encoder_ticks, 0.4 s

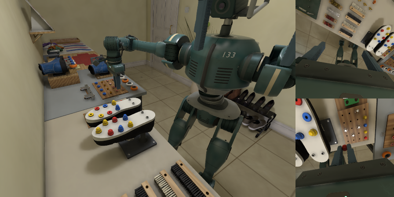R joints 98 85 -86 123 -82 99 54, 338 -365 197, 0 1 -100, -27 -96 -1, 15. L joints 148 14 -131 59 -34 105 -148, 470 151 482, 0 0 -100, 0 -100 0, 110. Torso joints 369. Base. Camera 728 203 527, -63 -58 -52, -68 74 1
3164,3016,1069,3451,1112,3180,2666,15,3734,2212,561,2725,1663,3243,359,110,369,0,0,2048

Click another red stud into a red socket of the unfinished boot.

3187,2794,1047,3311,1119,3169,2750,0,3734,2212,561,2723,1663,3244,359,110,369,0,0,2048
